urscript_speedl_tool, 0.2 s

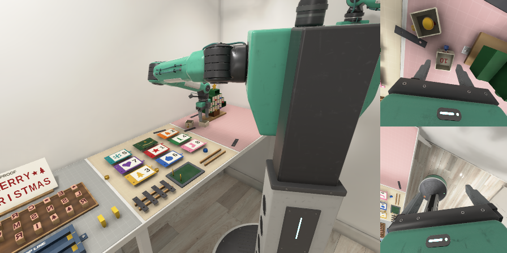R 719 122 1000, 0 100 0, 98 0 -20, 110. L 62 537 1252, 0 100 0, 60 0 80, 66. Base. Camera 1366, -2 43 90, 100 6 0

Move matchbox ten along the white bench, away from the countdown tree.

speedl(in_tool([0.000, 0.000, 0.000, 0.00, 0.00, 0.00]), a=5) # right
rq_move(0) # right
speedl(in_tool([0.001, 0.007, 0.034, -0.01, 0.03, -0.05]), a=5) # left
rq_move(102) # left
set_base([0.000, 0.000, 0.00])
